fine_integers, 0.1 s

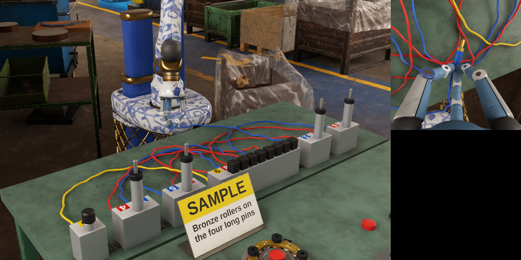R 413 -226 125, 24 -20 -95, -78 -62 -7, 0, tips 0 -11 147, 6 4 148, -2 5 143. Base. Camera 1649 -1074 764, -72 56 -40, 61 79 -1
41264,-22591,12541,27211,-13408,4690,0,0,-1138,14701,597,393,14787,-192,457,14303,0,0,0

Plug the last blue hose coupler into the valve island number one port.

43264,-17493,12509,28233,-11891,4959,5112,0,2461,12051,-3455,-1975,10180,2911,-1657,10846,15,0,-1
